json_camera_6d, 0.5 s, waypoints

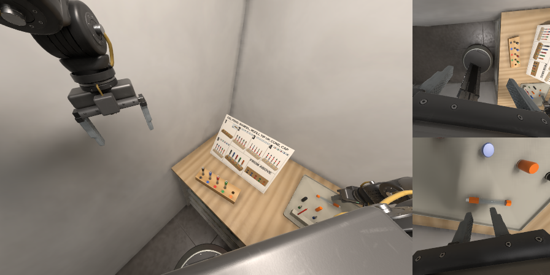R 683 319 708, 6 50 87, -97 -17 16, 36. L -208 -15 359, 4 75 67, 88 -34 33, 110. Base. Camera 792, 0 -69 -72
{"right": {"position": [0.683, 0.319, 0.708], "rotation": [-0.229, 0.851, -0.473, -0.972, -0.170, 0.164], "gripper": 0.036}, "left": {"position": [-0.208, -0.015, 0.359], "rotation": [-0.475, -0.571, 0.669, 0.879, -0.343, 0.331], "gripper": 0.110}, "base": [0.000, 0.000, 0.000]}

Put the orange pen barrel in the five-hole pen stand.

{"right": {"position": [0.686, 0.320, 0.705], "rotation": [0.325, 0.871, -0.368, -0.938, 0.250, -0.238], "gripper": 0.032}, "left": {"position": [-0.208, -0.015, 0.359], "rotation": [-0.475, -0.571, 0.669, 0.879, -0.343, 0.331], "gripper": 0.110}, "base": [0.000, 0.000, 0.000]}
